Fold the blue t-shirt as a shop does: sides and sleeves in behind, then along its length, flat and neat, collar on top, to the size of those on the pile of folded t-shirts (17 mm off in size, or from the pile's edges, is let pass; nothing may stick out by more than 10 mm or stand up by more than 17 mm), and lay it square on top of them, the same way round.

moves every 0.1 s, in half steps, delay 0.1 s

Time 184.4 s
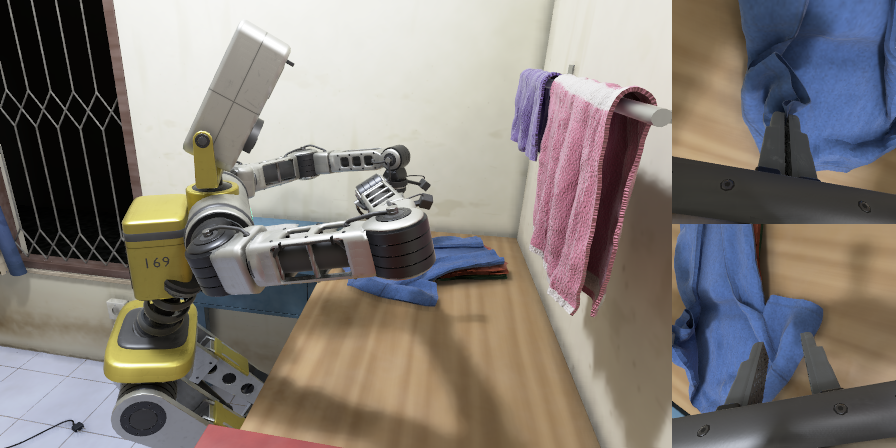C522 R540615486544581539532526409033e518566392 L535625544500600498493498400002e475584580

L479472519
L483476512497504500500
L487480504500506500500
L489482500503510500500
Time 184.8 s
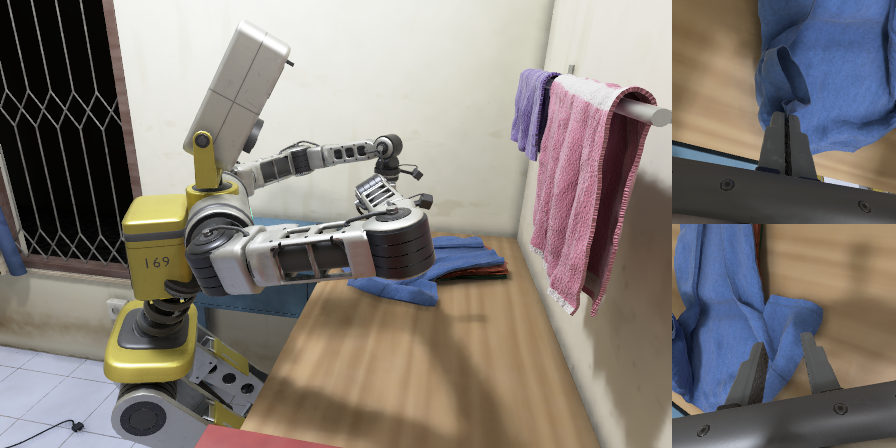C522 R540615485544581539532526409033e518566392 L531619547500600495490495401002e471582584

L490482499504510501500e497480500
L493484499504510501500e499478499
L494486497504512499500e499478499
L494490497504510499500e497482500
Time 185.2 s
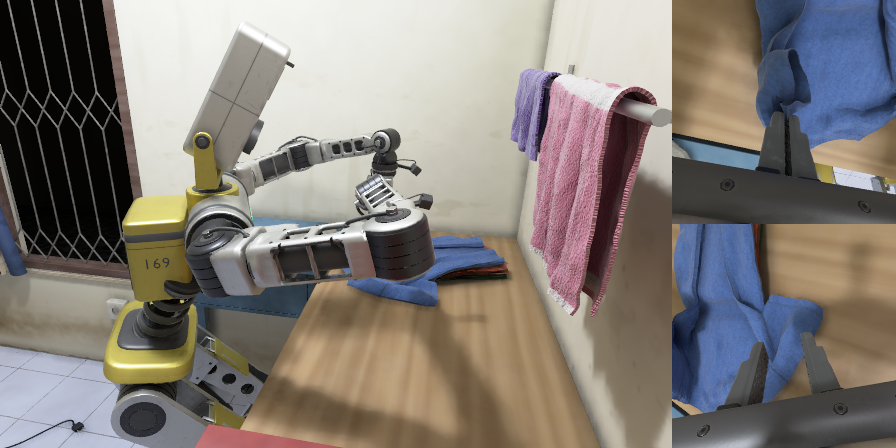C522 R540615485544581539532526409033e518567392 L529615547499600499483499402002e470579584

L497494500503506500500
hold
hold
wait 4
R504502482501502501500 L503500489501506499500
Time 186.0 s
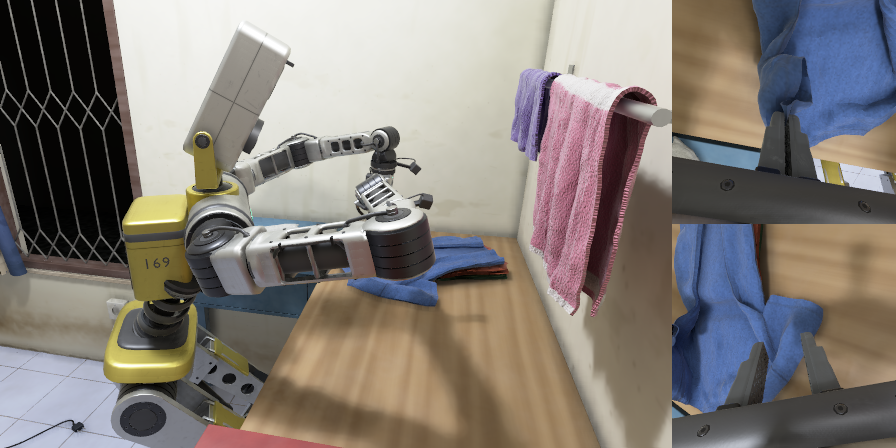C522 R540615485544581539532526409033e518566392 L529614547499600500479500402002e470576584

R509502464500504503500 L504502476506510497500
R511504457501504504500 L505504469508512497500
R511504460501504504500 L505508472508514497500
R509504462500506506500 L504510473507514498500
